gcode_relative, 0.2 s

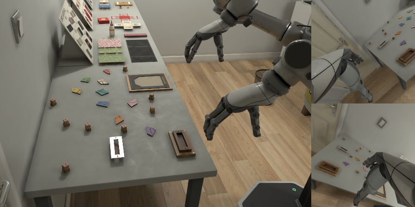R 554 -92 283, 0 0 -100, 100 0 0, 104, tips 9 -10 133, 25 112 135, 7 113 135, -11 113 131. L 550 307 265, 0 0 -100, -100 0 0, 104, tips 9 10 133, 25 -112 135, 6 -113 135, -11 -113 131. Base. Camera 776 872 705, -4 -84 -54, -100 2 4

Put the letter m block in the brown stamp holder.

M100 (base) 45.7 -43.7 6.9
